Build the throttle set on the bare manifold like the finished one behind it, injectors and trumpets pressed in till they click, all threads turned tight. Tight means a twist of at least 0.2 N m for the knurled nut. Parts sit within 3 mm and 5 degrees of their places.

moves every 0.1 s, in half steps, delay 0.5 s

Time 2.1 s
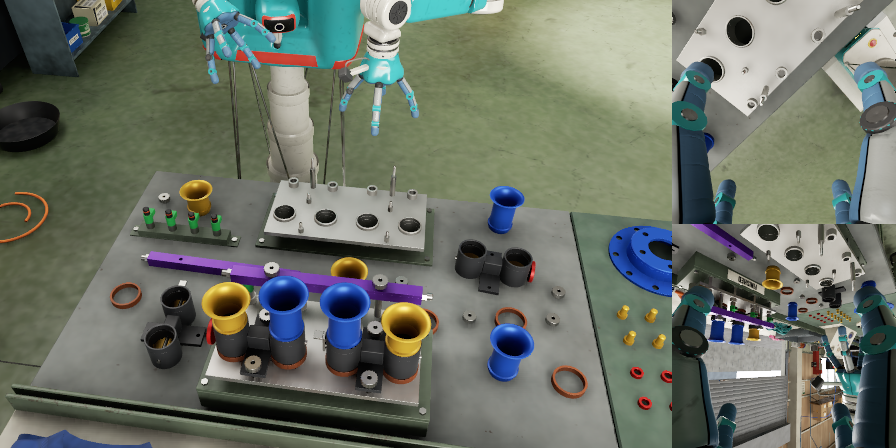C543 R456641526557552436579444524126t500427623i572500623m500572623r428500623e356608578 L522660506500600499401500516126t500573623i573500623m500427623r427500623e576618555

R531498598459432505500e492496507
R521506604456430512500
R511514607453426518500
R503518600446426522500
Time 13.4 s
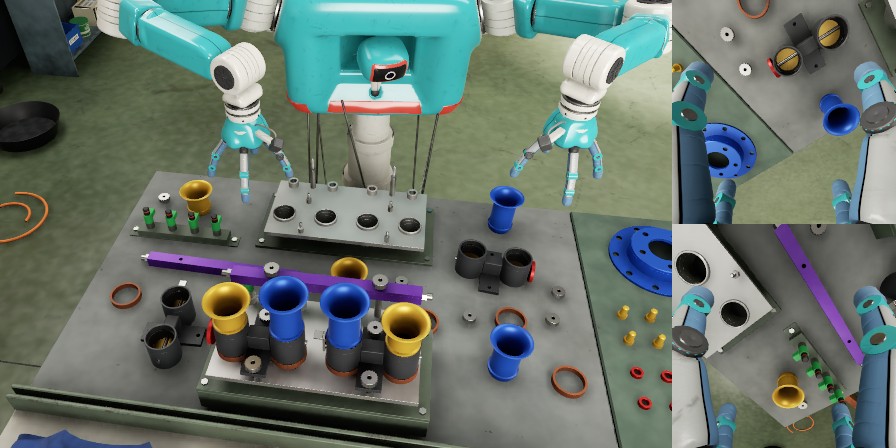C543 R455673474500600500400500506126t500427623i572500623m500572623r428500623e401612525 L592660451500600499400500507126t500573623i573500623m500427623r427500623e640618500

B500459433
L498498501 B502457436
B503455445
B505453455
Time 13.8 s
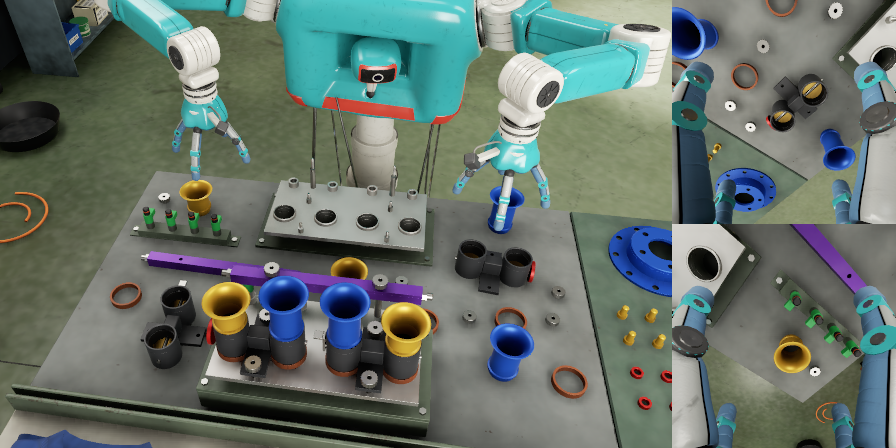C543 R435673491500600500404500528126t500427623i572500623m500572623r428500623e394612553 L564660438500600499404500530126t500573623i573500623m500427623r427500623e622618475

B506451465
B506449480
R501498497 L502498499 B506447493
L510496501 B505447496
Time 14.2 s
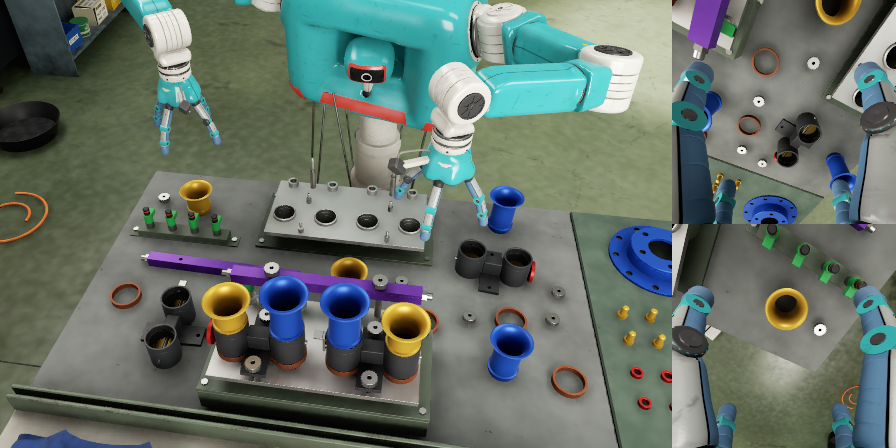C543 R421673510500600500412500547126t500427623i572500623m500572623r428500623e394612579 L537660433499600499412500548126t500573623i573500623m500427623r427500623e601618457

B504446503
R501498502
hold
hold
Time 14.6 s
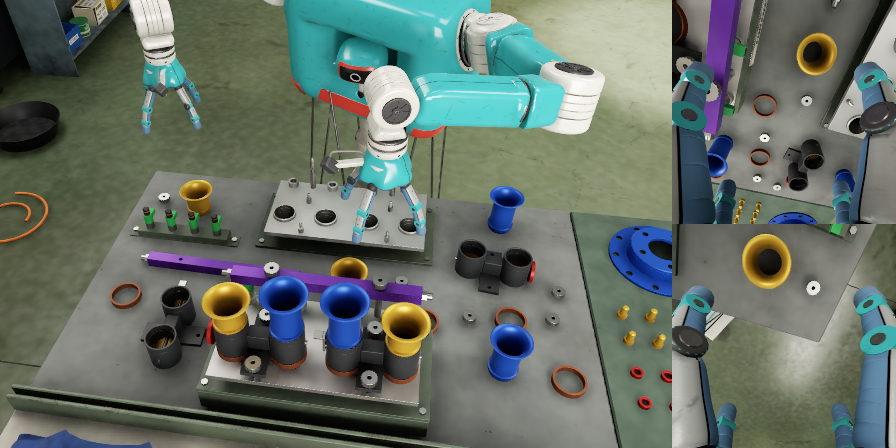C543 R413673522500600500419500558126t500427623i572500623m500572623r428500623e395612592 L518660430500600500419500559126t500573623i573500623m500427623r427500623e587618447

hold
hold
hold
hold
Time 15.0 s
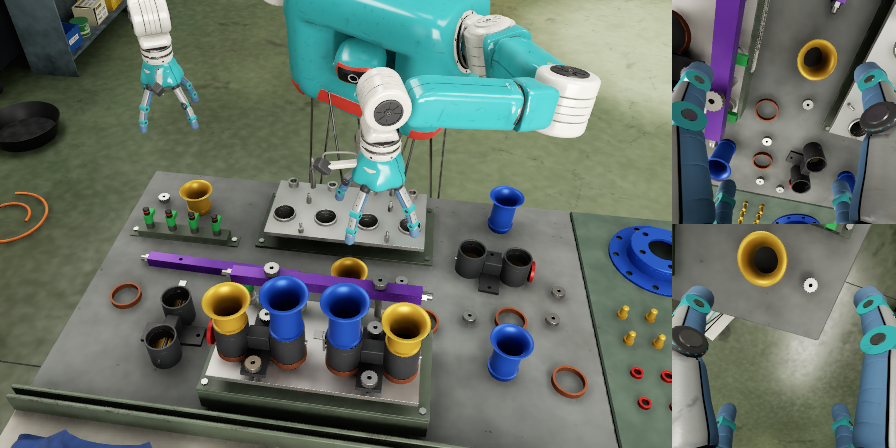C543 R413673521500600500419500558126t500427623i572500623m500572623r428500623e394612590 L518660430499600500420500559126t500573623i573500623m500427623r427500623e588618448

hold
hold
hold
L517504493t500492500i492500500m500508500r508500500 B500500500
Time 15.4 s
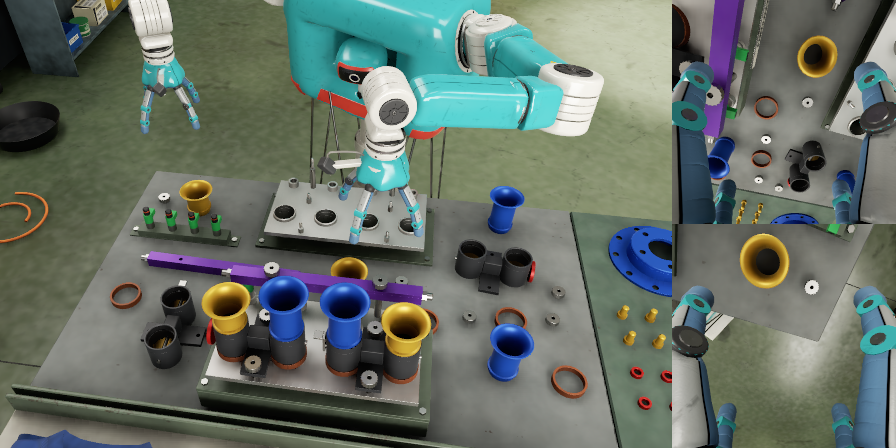C543 R413673521500600500419499558126t500427623i572500623m500572623r428500623e394612591 L518660430499600500420500559126t500573623i573500623m500427623r427500623e588618448

L536510486500498500500t500488500i488500500m500512500r512500500
L556516481500496500500t500489500i489500500m500511500r511500500
R508496498500498500500 L583518468500492500500t500491499i489500499m500510499r510500499
R505498493 L597528460500492500500t500494500i489500500m500511500r511500500
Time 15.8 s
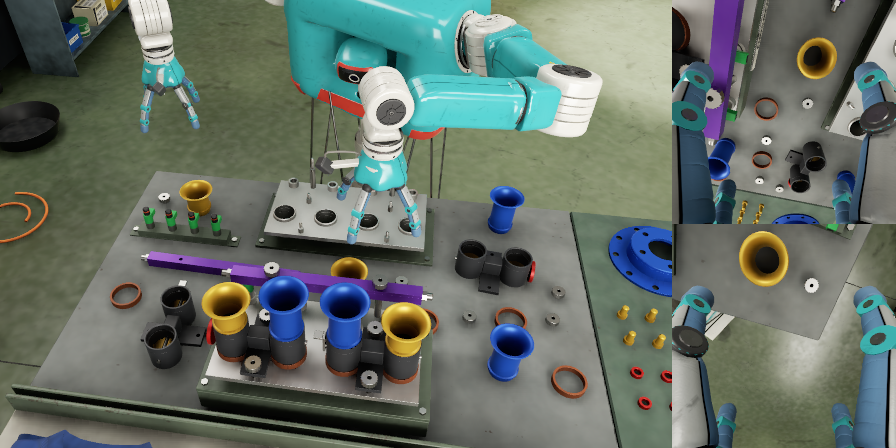C543 R413672522499600500419500559126t500427623i572500623m500572623r428500623e394612591 L517659430499600500420500560126t500573623i573500623m500427623r427500623e587618447

L595530461500492500500t500495500i489500500m500511500r511500500
R500496507 L592532463500494500500t500495500i488500500m500512500r512500500
L588534460500494500500t500494500i489500500m500511500r511500500
R498498504 L589536458500494500500t500492500i495500500m500505500r505500500
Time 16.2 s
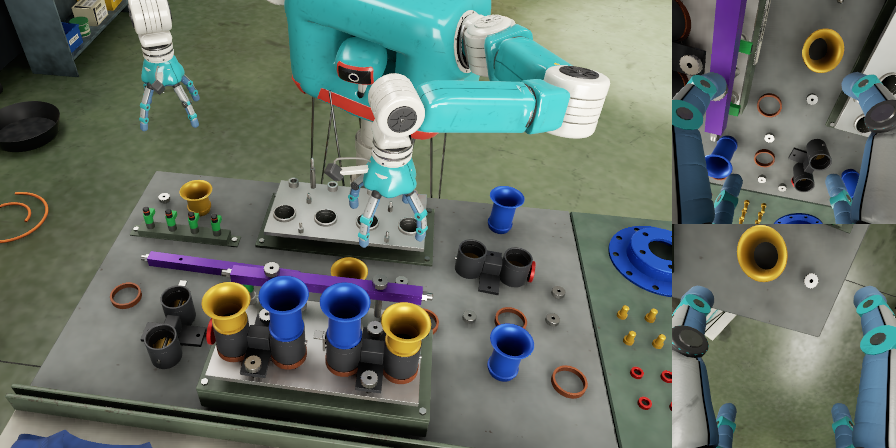C543 R413673523500600500419500559126t500427623i572500623m500572623r428500623e395612592 L526663427500600500419500558108t500561623i561500623m500439623r439500623e598619449

R499498503 L591536458500494500500t500491500i496500500m500504500r504500500
L595538461500492500500t500495500i499500500m500501500r501500500
L595538461499492498500t500493499i483500497m500517497r517500497
L592538460499494498500t500497500i499500500m500501500r501500500
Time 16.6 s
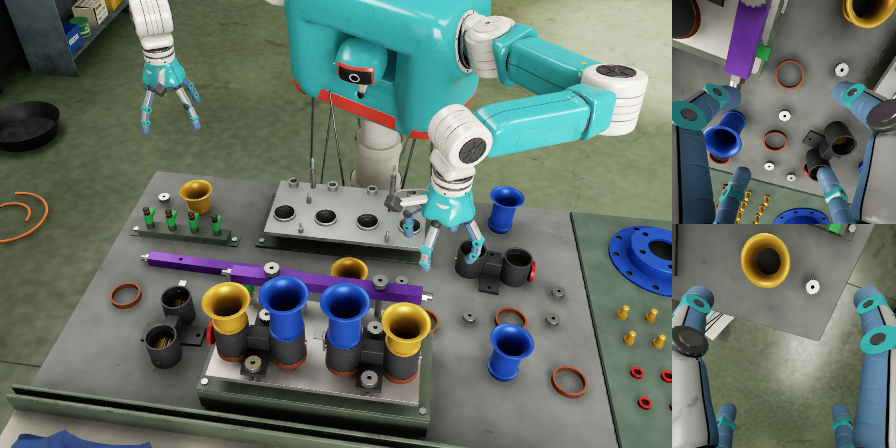C543 R414672522500600500419500558126t500427623i572500623m500572623r428500623e395612591 L547670417499600500415500553087t500553623i547500623m500453623r453500623e612621454

L592538460500494500500t500489499i487500498m500513498r513500498
L593538462500492500500t500500501i507500501m500493501r493500501
L595538461500492500500e510508506
L587538463500494500500t500504500m500492501r492500501e504508502
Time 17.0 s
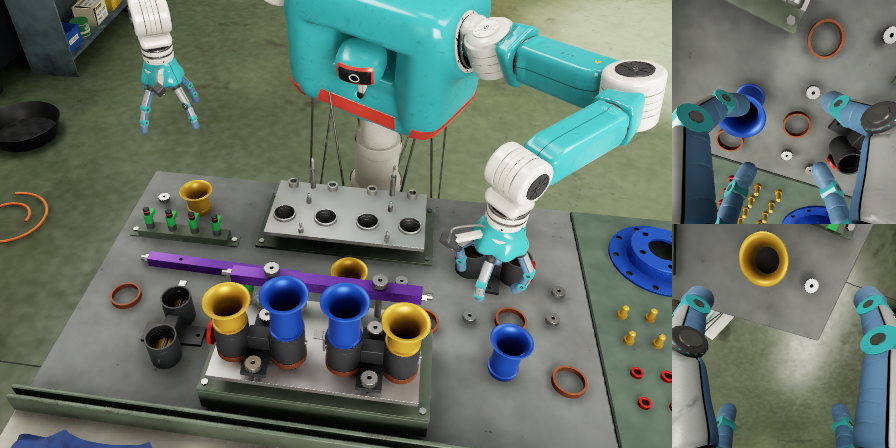C543 R413673522500600500419500558126t500427623i572500623m500572623r428500623e394612591 L568679408499600500412499548074t500545623i542500623m500458623r458500623e621622459

L578538466499494498500
L555550475499496498500
L533560485
L516558495500498500500
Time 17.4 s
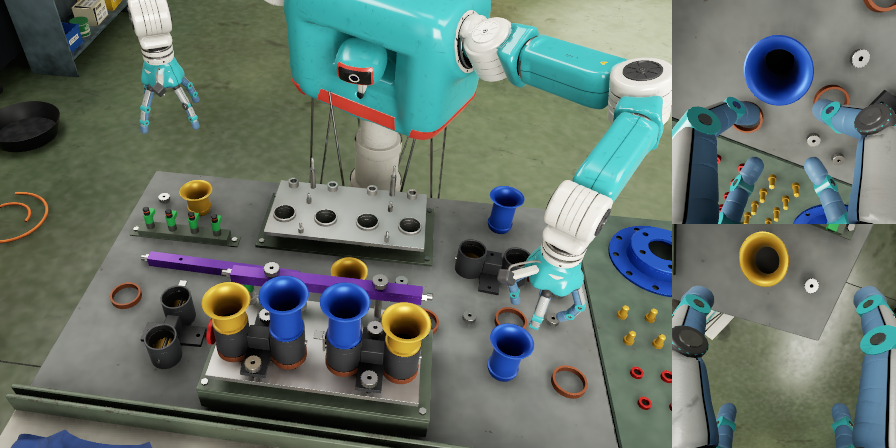C543 R413673522500600500419499558126t500427623i572500623m500572623r428500623e394612591 L588688399500600500410500544061t500539623i536500623m500464623r464500623e625624461

L505546501
L501524502
hold
hold
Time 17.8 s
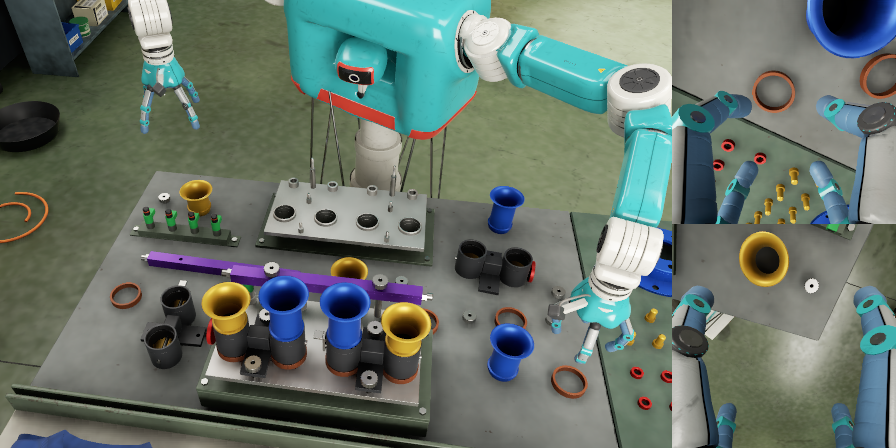C543 R413673522500600500419499558126t500427623i572500623m500572623r428500623e394612591 L603699392500600500409500540069t500541623i541500623m500459623r459500623e624629459

hold
hold
hold
L500494500
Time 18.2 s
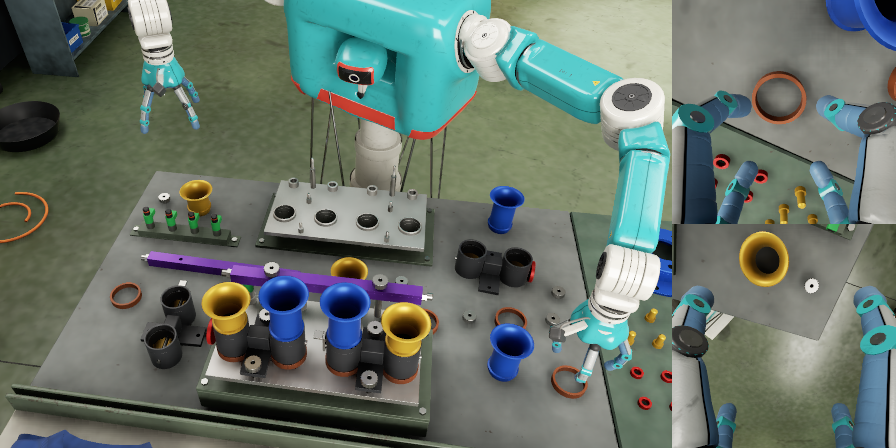C543 R413673522500600500419499558126t500427623i572500623m500572623r428500623e394612591 L604707392500600500408500540070t500541623i541500623m500459623r459500623e623632458

hold
hold
L499496503
hold
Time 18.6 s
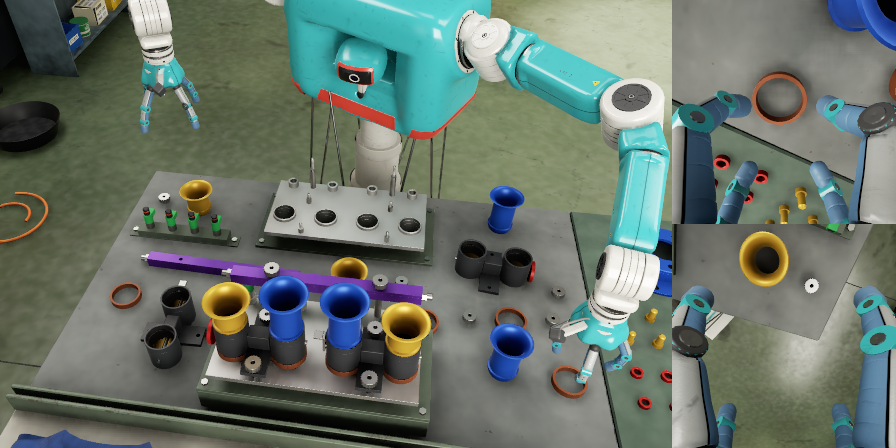C543 R413673522500600500419499558126t500427623i572500623m500572623r428500623e394612591 L604707392500600500408500540070t500541623i541500623m500459623r459500623e623632458

L500498500
L497508495
L490518490
L492532493498500501500
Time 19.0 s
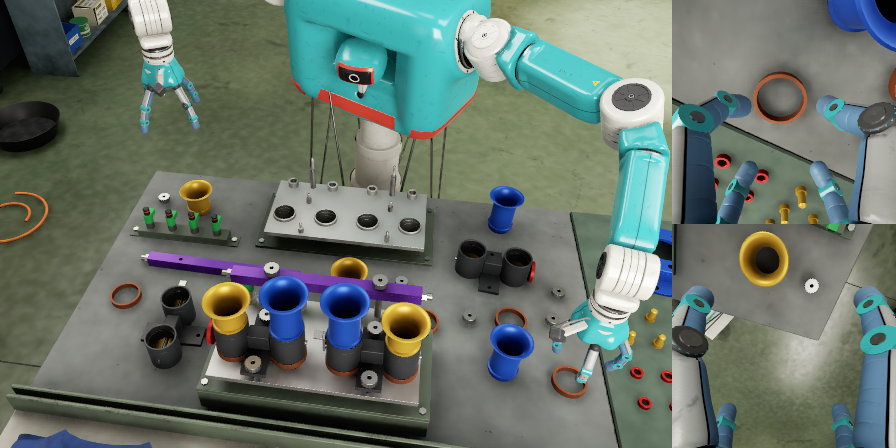C543 R413673522500600500419499558126t500427623i572500623m500572623r428500623e394612591 L604707392500600500408500540070t500541623i541500623m500459623r459500623e623632458

L498542497
L501546502
L501542502t500496500i496500500m500504500r504500500
L501534502t500495500i495500500m500505500r505500500
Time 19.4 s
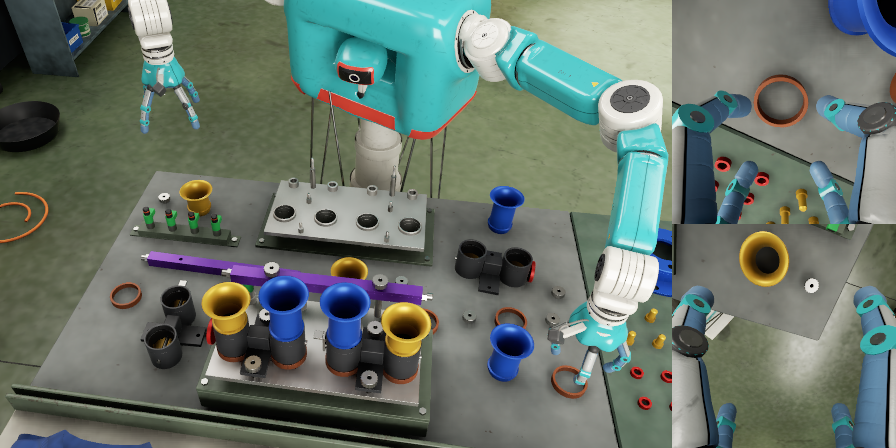C543 R413673522500600500419499558126t500427623i572500623m500572623r428500623e394612591 L603709391500600500408500540070t500541623i541500623m500459623r459500623e621634457

L500522500t500495500i495500500m500505500r505500500
L501510502t500498500i498500500m500502500r502500500
Lt500491498i486500497m500514497r514500497
Lt500498500i497500500m500503500r503500500
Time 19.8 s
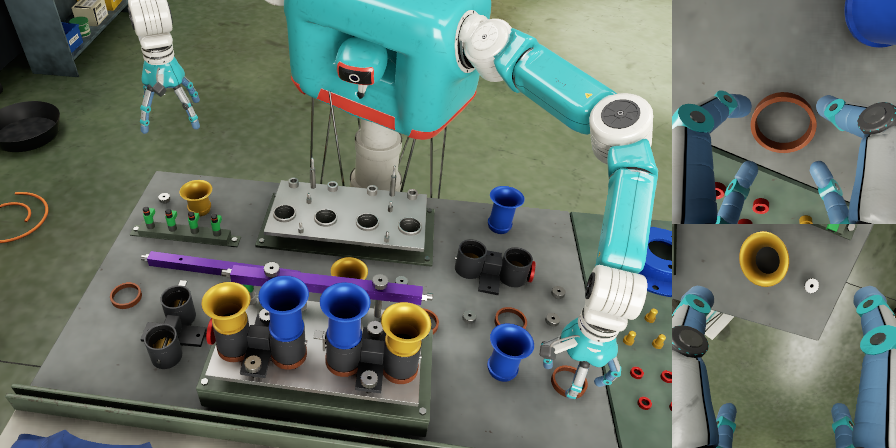C543 R413673522500600500419499558126t500427623i572500623m500572623r428500623e394612591 L602719390500600500408500540068t500541623i541500623m500459623r459500623e619639456

Lt500489498i485500496m500516496r516500496
Lt500478492i469500487m500531487r531500487
Lt500473488i462500480m500538480r538500480
Lt500477491i468500485m500533485r532500485
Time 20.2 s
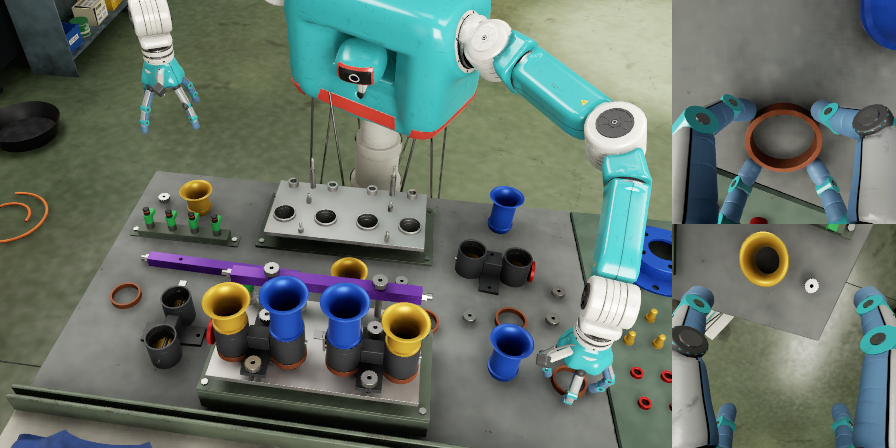C543 R413673522500600500419499558126t500427623i572500623m500572623r428500623e394612591 L602723390500600500408500540057t500535623i535500623m500465623r465500623e618641456

Lt500481493i473500489m500528488r527500488
Lt500484495i476500492m500524491r524500491
Lt500486495i478500492m500522492r522500492
L501494502t500487496i480500493m500520493r520500493
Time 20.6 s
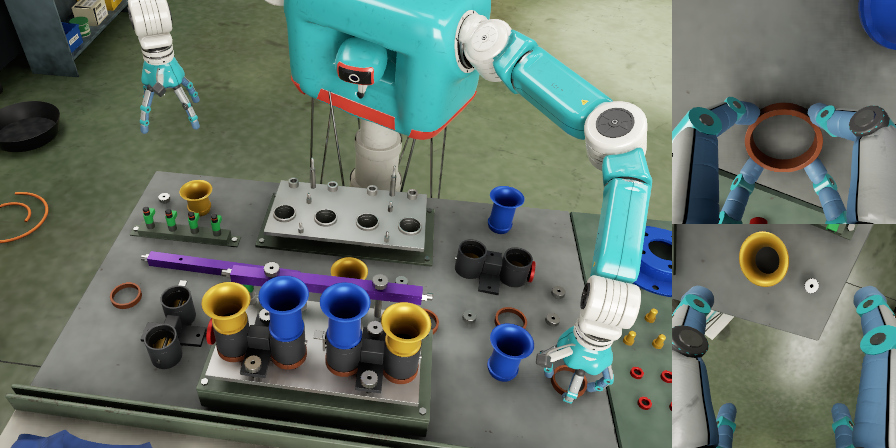C543 R413673522500600500419499558126t500427623i572500623m500572623r428500623e394612591 L602722390500600500408500540053t500533622i533500623m500467623r467500623e618641456

L499480503t500487496i481500494m500519494r519500494
L496462505
L489440513
L483424522
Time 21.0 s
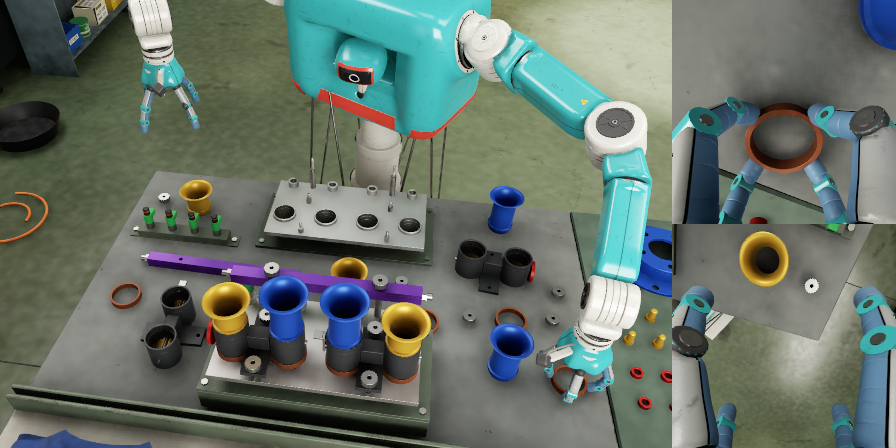C543 R413673522500600500419499558126t500427623i572500623m500572623r428500623e394612591 L602722390500600500408500540053t500533623i533500623m500467623r467500623e618641456

L474412531
L467410538
L461426544
L455448549
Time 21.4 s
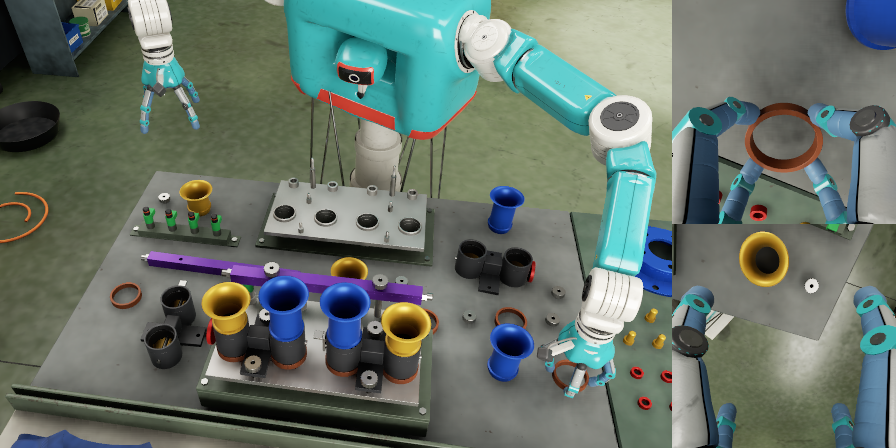C543 R413673522500600500419499558126t500427623i572500623m500572623r428500623e394612591 L601715391500600500408500540053t500533623i533500623m500467623r467500623e621636457

L446472559
L438490568
L430496575
L430498578
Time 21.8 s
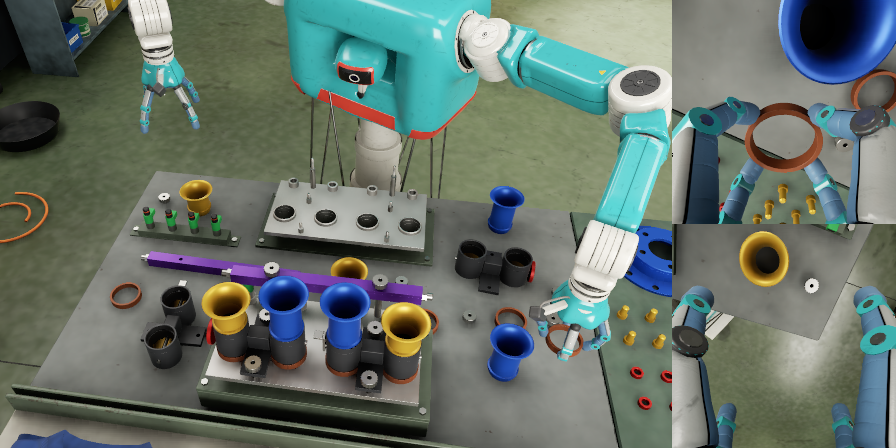C543 R413673522500600500419499558126t500427623i572500623m500572623r428500623e394612591 L594697399500600499408500540053t500533623i533500623m500467623r467500623e627625462

L428500579
L428502579e488498491
L430502578
L430502578
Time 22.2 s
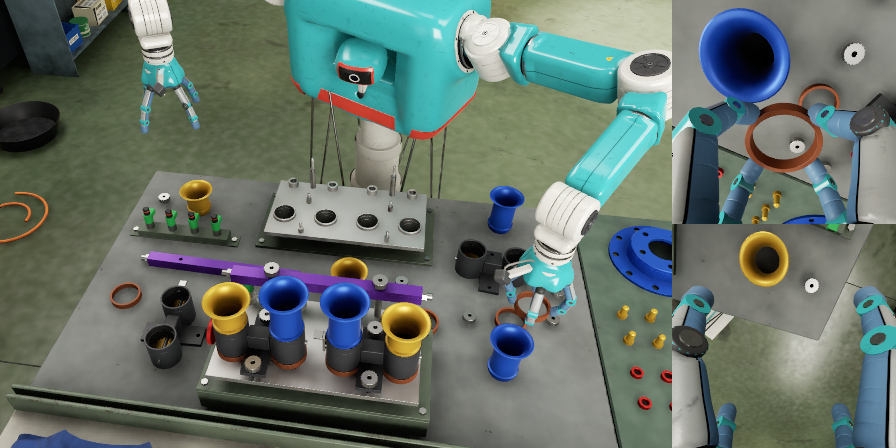C543 R413673522500600500419499558126t500427623i572500623m500572623r428500623e394612591 L580694413500600499408500540053t500533623i533500623m500467623r467500623e629622465

L430502578
L428502579
L430504578
L428506579
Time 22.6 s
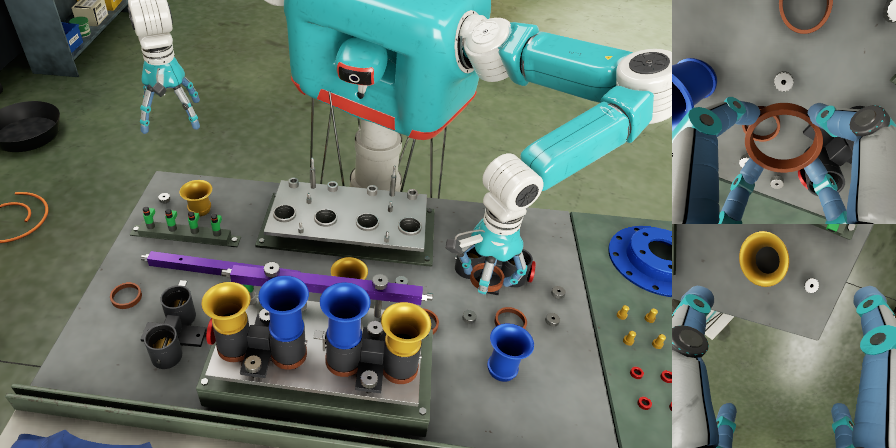C543 R413673522500600500419499558126t500427623i572500623m500572623r428500623e394612591 L564695431500600499408500540053t500533623i533500623m500467623r467500623e627622463

L430506578500502500500e435524464
L430506578e422524465
L430508578
L430512575
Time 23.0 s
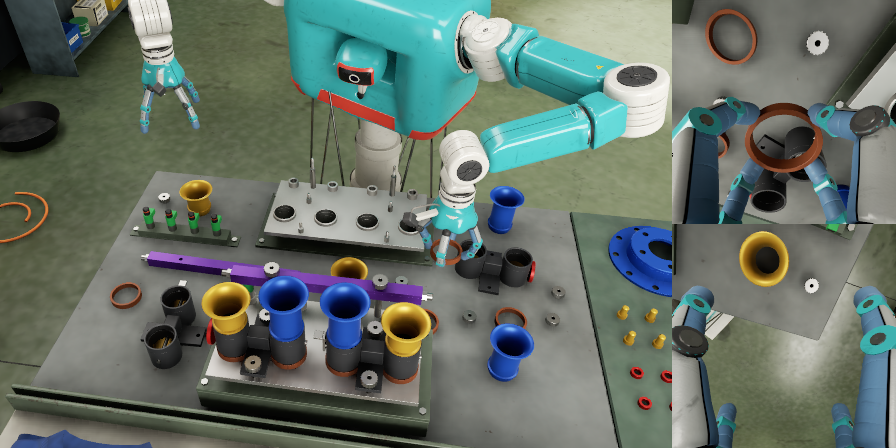C543 R413673522500600500419499558126t500427623i572500623m500572623r428500623e394612591 L548696448500600499408500540053t500533623i533500623m500467623r467500623e619626457

L436520569
L445526564
L457524550
L471516533
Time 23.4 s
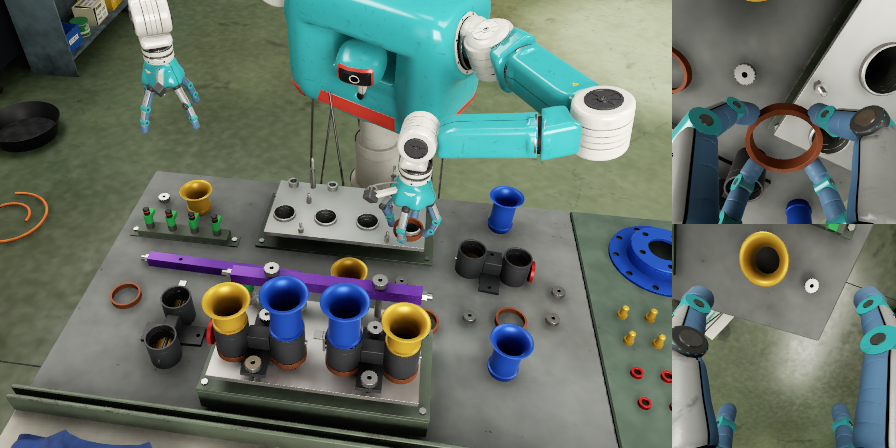C543 R413673522500600500419499558126t500427623i572500623m500572623r428500623e394612591 L532698465500600499409500541053t500533623i533500623m500467623r467500623e602632449

L485508518
hold
hold
hold
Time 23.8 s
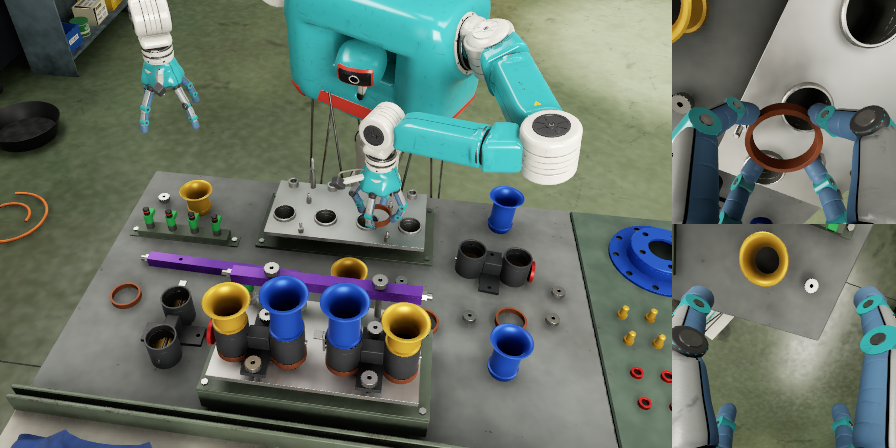C543 R413673522500600500419499558126t500427623i572500623m500572623r428500623e394612591 L520704478500600499409500541053t500533623i533500623m500467623r467500623e584640445

hold
hold
L500502500
L499506498
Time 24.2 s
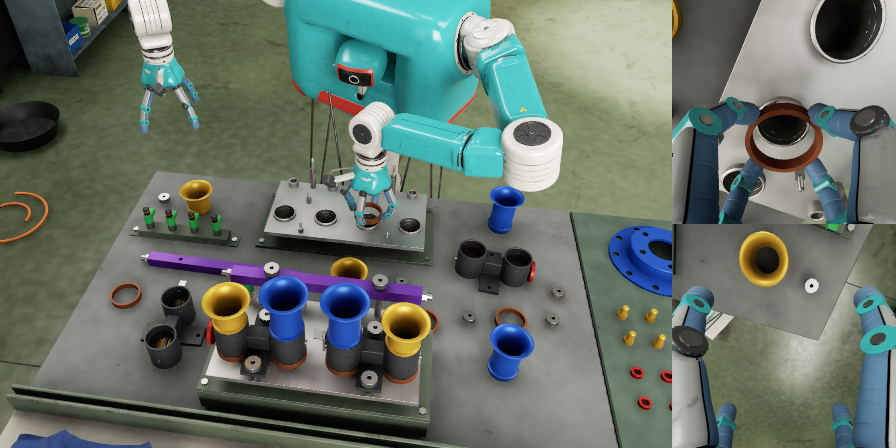C543 R413673522500600500419499558126t500427623i572500623m500572623r428500623e394612591 L518705480500600499409500541053t500533623i533500623m500467623r467500623e581642445

L500508500
L501508502
L501508502
L500508500
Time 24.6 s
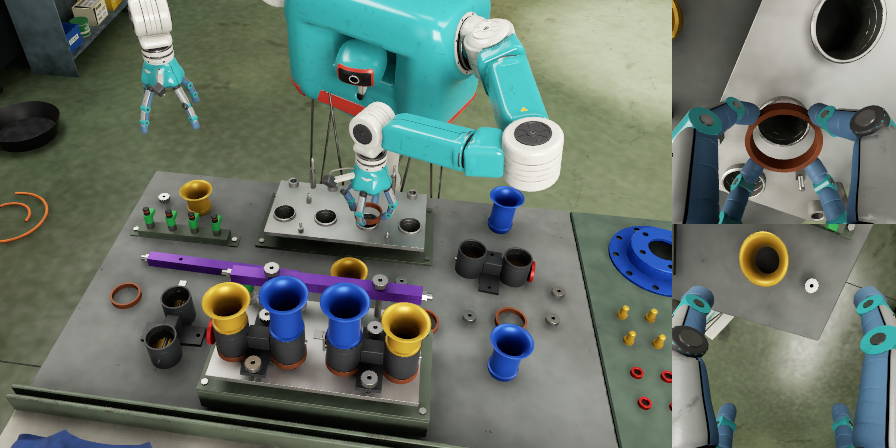C543 R413673522500600500419499558126t500427623i572500623m500572623r428500623e394612591 L518705480500600500409500541053t500533623i533500623m500467623r467500623e581642445

L500510500
L501510502
L501506502
L501502502
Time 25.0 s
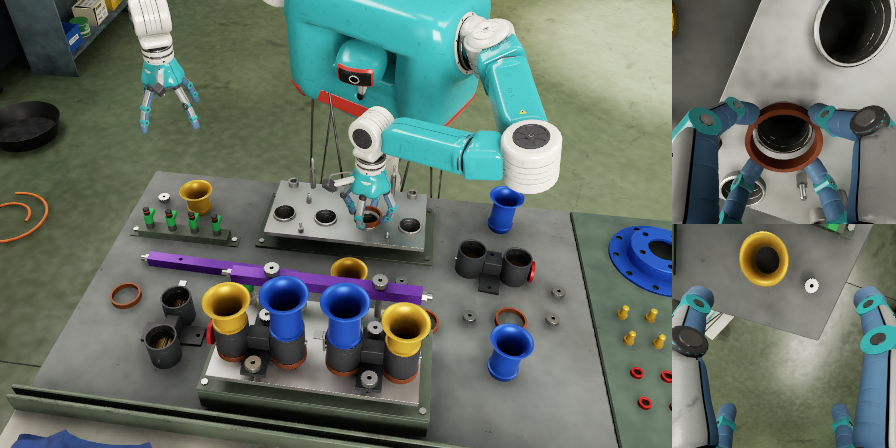C543 R413673522500600500419499558126t500427623i572500623m500572623r428500623e394612591 L517708480500600500409500541053t500533623i533500623m500467623r467500623e581644445

hold
hold
hold
hold
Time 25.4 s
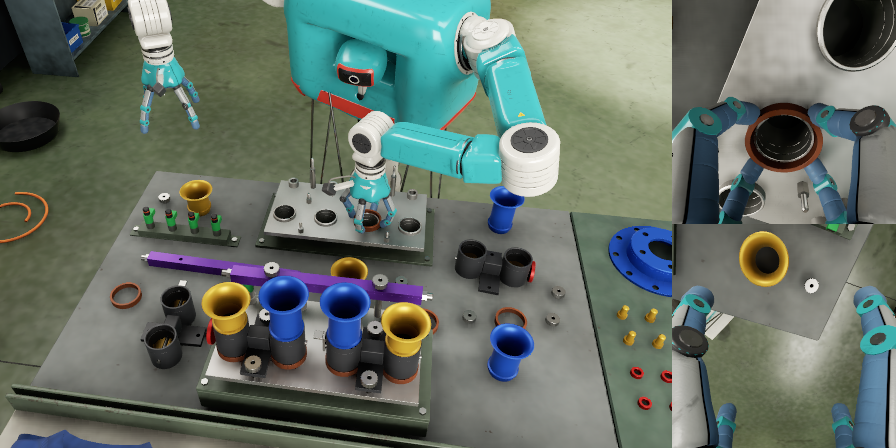C543 R413673522500600500419499558126t500427623i572500623m500572623r428500623e394612591 L517710480500600500409500541053t500533623i533500623m500467623r467500623e580645446

hold
L503500501
hold
hold
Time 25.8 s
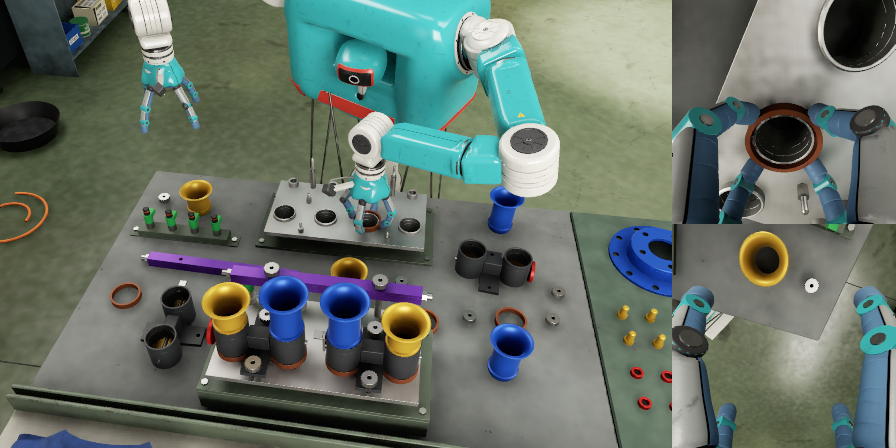C543 R413673522500600500419499558126t500427623i572500623m500572623r428500623e394612591 L517710480500600500409500541053t500533623i533500623m500467623r467500623e580645446

L501498502t500489497i484501495m500516495r516501495
Lt500495499i493500499m500507499r507500499
Lt500501500i501500500m500499500r499500500
Lt500502500i502500500m500498500r498500500
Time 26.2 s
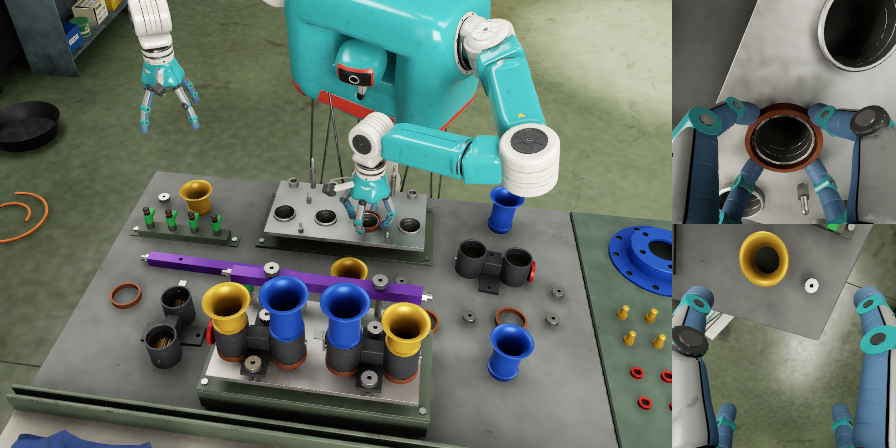C543 R413673522500600500419499558126t500427623i572500623m500572623r428500623e394612591 L517710480500600500409500541053t500533623i533500623m500467623r467500623e581645446

Lt500503500i503500500m500497500r497500500
Lt500504500i503500500m500497500r496500500
Lt500504500i504500500m500496500r496500500
L501498502
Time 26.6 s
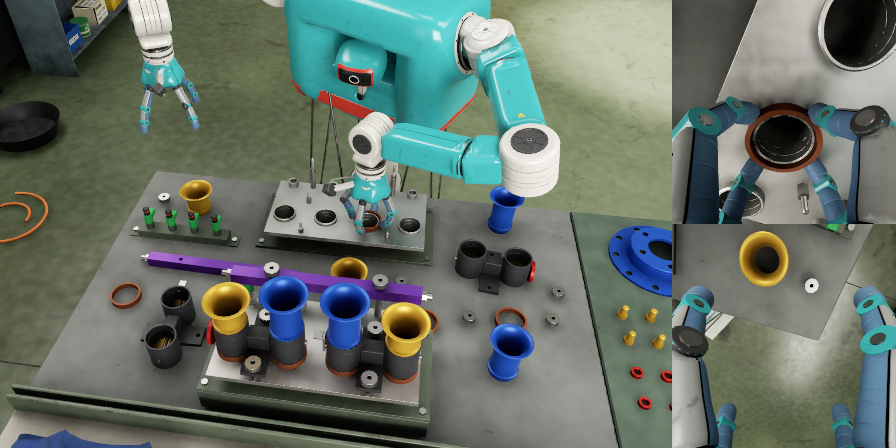C543 R413673522500600500419499558126t500427623i572500623m500572623r428500623e394612591 L517710480500600500409500541055t500534623i535500623m500466623r466500623e581645446

Lr498500500
hold
Lt500502500i503500500m500498500r497500500
L502484499i503500500m500498500
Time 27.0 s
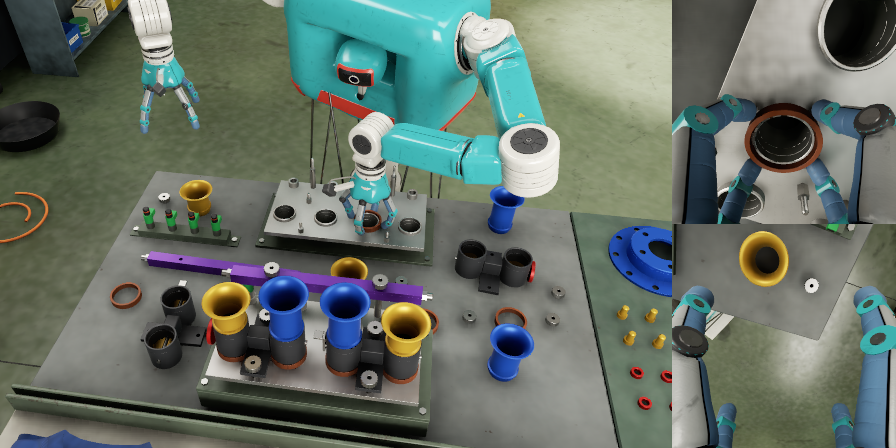C543 R413673522500600500419499558126t500427623i572500623m500572623r428500623e394612591 L517710480500600500409500541063t500538623i538500623m500462623r462500623e580645446

L503466498i504500500r498500500
L515454489500502500500i501500500
L530450476500504500500
L550458459500506500500e570454505
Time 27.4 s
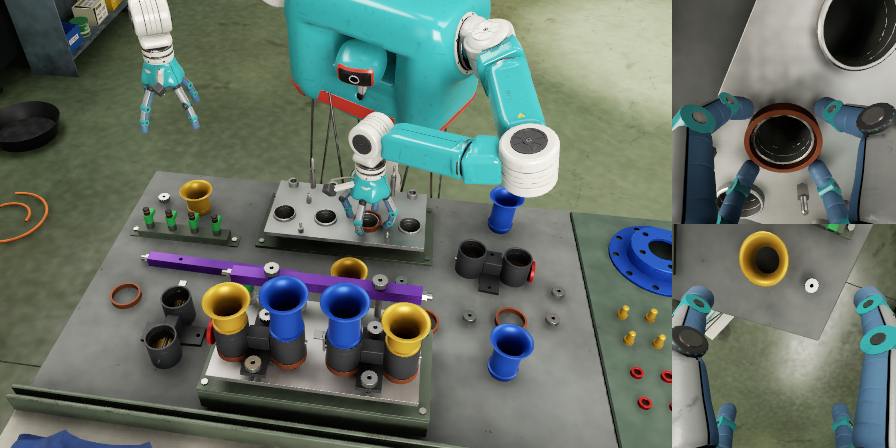C543 R413673522500600500419499558126t500427623i572500623m500572623r428500623e394612591 L517710480500600500409500541067t500540623i540500623m500460623r460500623e580645446

L566472446500508500500
L577486437500508500500
L582498434502508499500
L581502432502508499500
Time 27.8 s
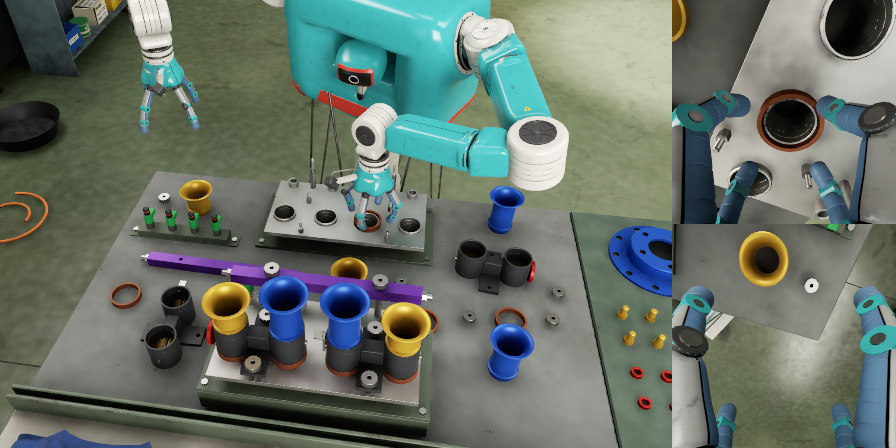C543 R413673522500600500419500558126t500427623i572500623m500572623r428500623e394612591 L521702477500600500409500542069t500541623i542500623m500459623r458500623e586639445

L580504430500508500500
L581506432500508500500
L581510432500510500500
L579516433500510500500
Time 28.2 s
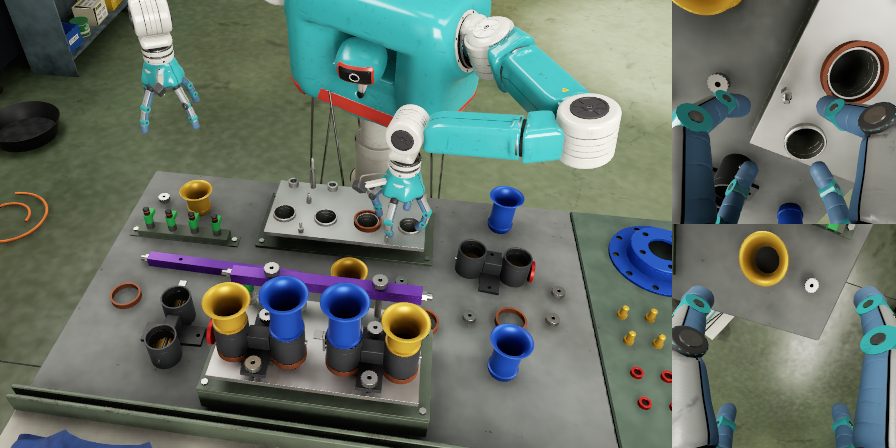C543 R413673522500600500419499558126t500427623i572500623m500572623r428500623e394612591 L537699464500600500412500547069t500541623i542500623m500459623r458500623e607631450

L579520433499508498500
L576526435497508499500
L577534437500510500500
L573538442500510500500
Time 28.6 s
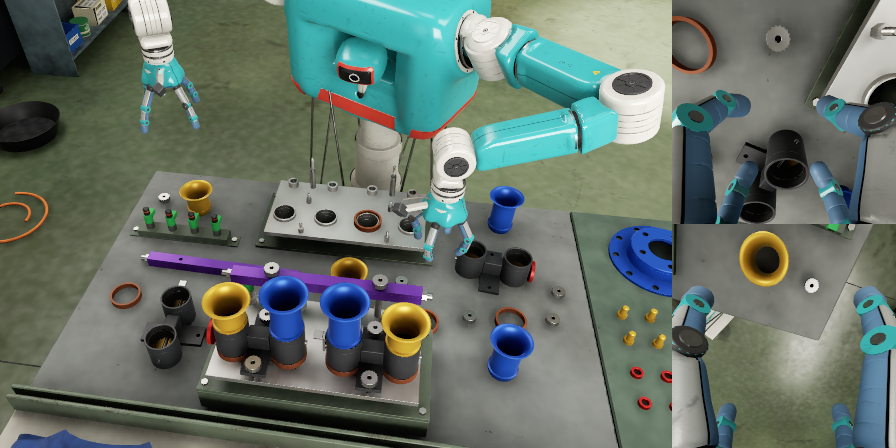C543 R413673522500600500419499558126t500427623i572500623m500572623r428500623e394612591 L555701448500600500415500553069t500541623i542500623m500459623r458500623e623626459

L564538447500508500500
L551532456500506500500
L537524469
L520512483497502499500
